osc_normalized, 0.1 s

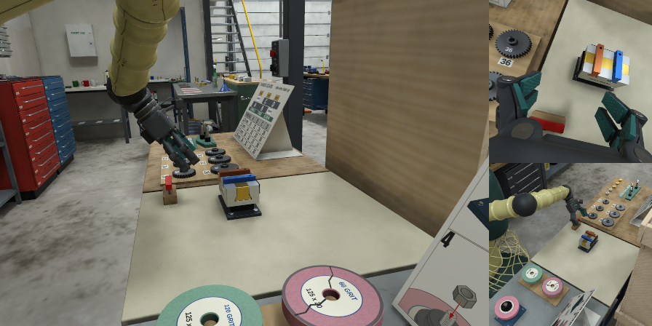R 739 80 117, 53 -21 -82, -38 -93 0, 101. Camera 394 -668 357, 54 78 -30, 81 -58 -3

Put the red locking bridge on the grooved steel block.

[-0.031, 0.059, -0.021, 0.000, 0.000, 0.000, -0.81]
